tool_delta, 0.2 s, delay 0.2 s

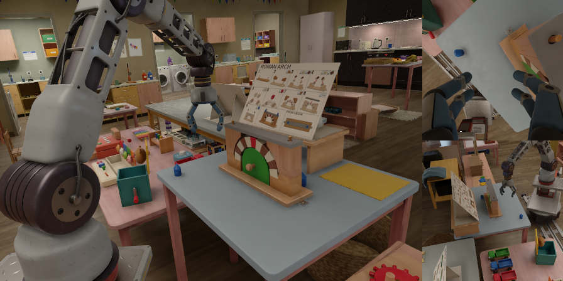R -39 264 964, -1 100 1, 100 1 -4, 72, tips 18 -44 146, 18 44 146, -18 44 146, -18 -44 146. Base. Camera 472, -3 31 95, 100 9 0

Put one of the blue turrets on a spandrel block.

R542411537500500527501t500500500i500501500m500500500r500500500 B500500500
